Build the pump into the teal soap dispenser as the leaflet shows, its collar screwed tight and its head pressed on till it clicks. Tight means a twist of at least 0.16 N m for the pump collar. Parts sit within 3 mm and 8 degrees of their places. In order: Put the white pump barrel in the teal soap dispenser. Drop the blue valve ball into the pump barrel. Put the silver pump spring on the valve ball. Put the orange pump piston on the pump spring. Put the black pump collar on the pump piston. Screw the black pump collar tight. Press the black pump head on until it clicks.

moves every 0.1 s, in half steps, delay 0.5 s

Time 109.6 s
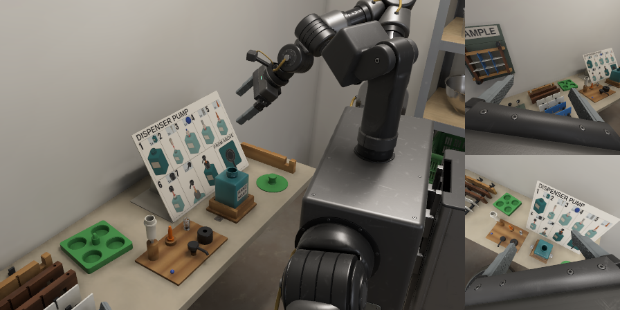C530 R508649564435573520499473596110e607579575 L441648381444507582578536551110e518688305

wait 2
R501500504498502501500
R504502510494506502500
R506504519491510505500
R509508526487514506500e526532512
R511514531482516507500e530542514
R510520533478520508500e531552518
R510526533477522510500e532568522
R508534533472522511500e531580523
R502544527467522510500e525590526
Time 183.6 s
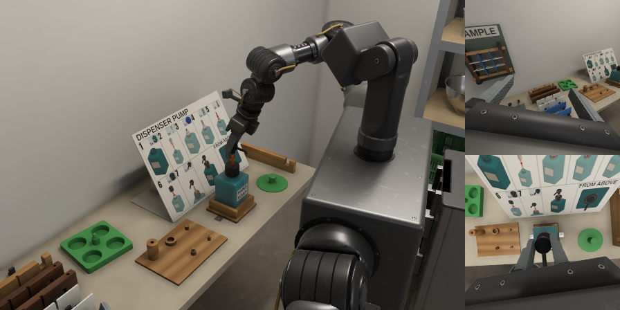C530 R503688575467593517545500589030e578610591 L441648381444507582578536551110e518688305

R500518500
R500518500
R503518500e497500500
R501520502
R501520502
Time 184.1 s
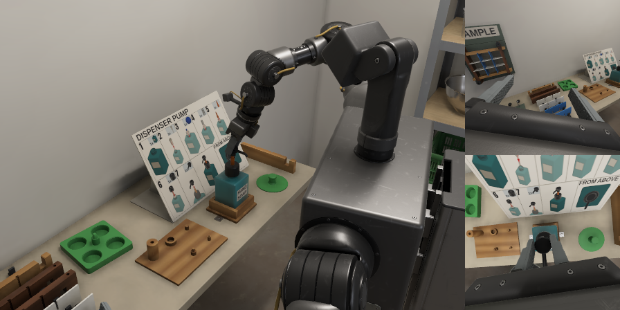C530 R503691575467593517547500588030e577612591 L441648381444507582578536551110e518688305

hold
hold
R501514502
R501504502
R501496502
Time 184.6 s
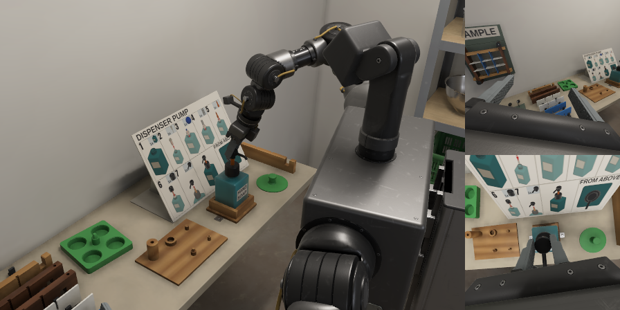C530 R503692575466592518547500588030e577611591 L442648381444507582578536551110e518688306

R501494502
hold
hold
hold
hold
R500500500
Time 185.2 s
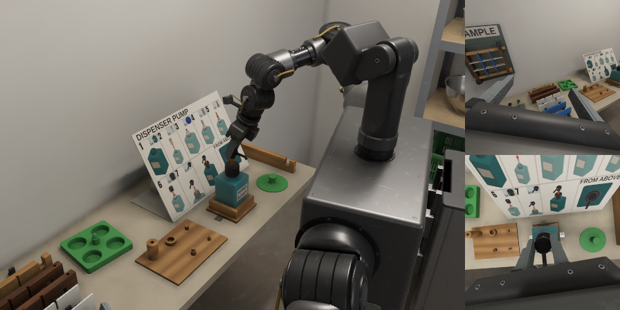C530 R503692575467593517547500588030e577611591 L441648381443507582578536551110e518688305

R500504500
hold
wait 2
R502500499500500500536
hold
hold
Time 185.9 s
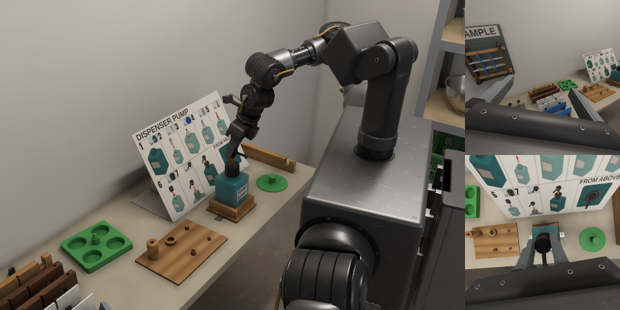C530 R503692575467593517547500588030e577611591 L442648381443507582578536551110e518688305

hold
hold
hold
R500496500
R500472500
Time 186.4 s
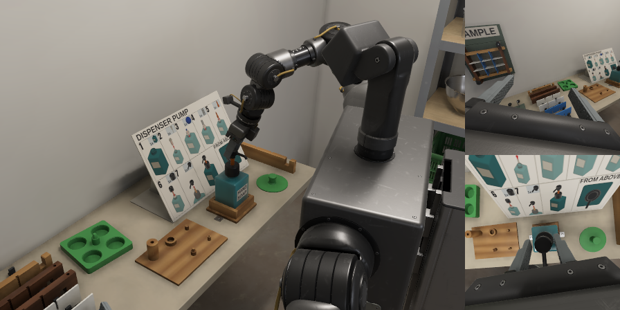C530 R503692575467593517547500588059e577611591 L441648381444507582578536551110e518688305

R503444497
R517420486
R527410474
R532420470e524452488
R527442474e521452487
R517470483e511468491
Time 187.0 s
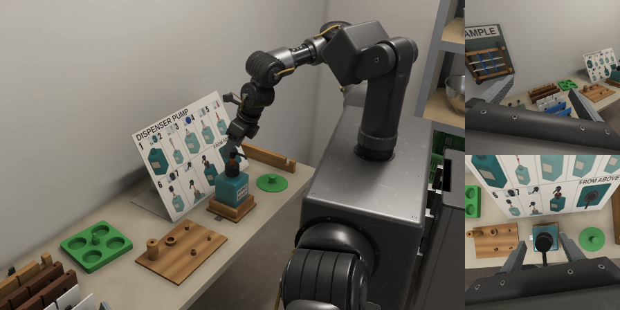C530 R504687575467593517547500588066e578609590 L441648381444507582578536551110e518688305

Re503486497
hold
hold
hold
hold
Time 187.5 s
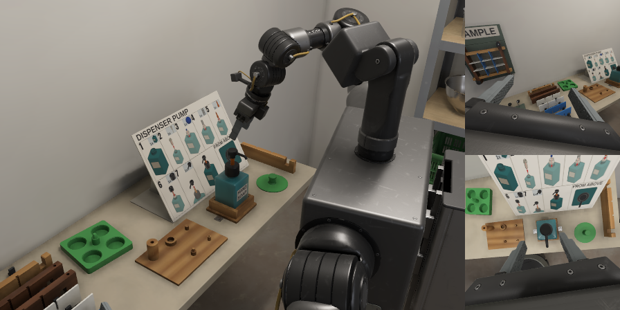C530 R510671569467593517547500588066e583600588 L442648381444507582578536551110e517688305

hold
hold
hold
hold
hold
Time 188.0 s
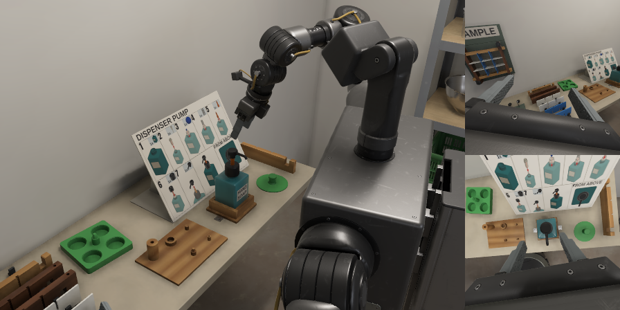C530 R510671569467593517547500588066e583599588 L441648381444507582578536551110e518688305

hold
hold
hold
hold
hold
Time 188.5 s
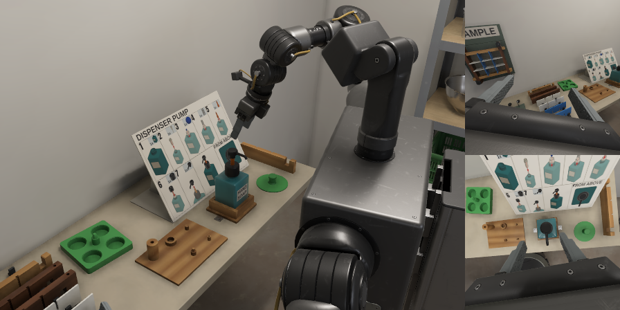C530 R510671569467593517547500588066e583599588 L441648381444507582578536551110e518688305

hold
hold
hold
hold
hold
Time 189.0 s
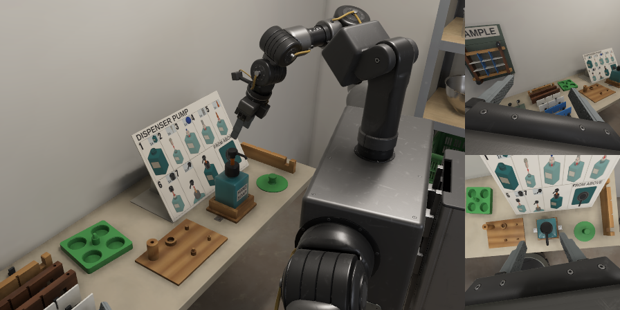C530 R510671569467593517547500588066e583599588 L441648381444507582578536551110e518688305

done
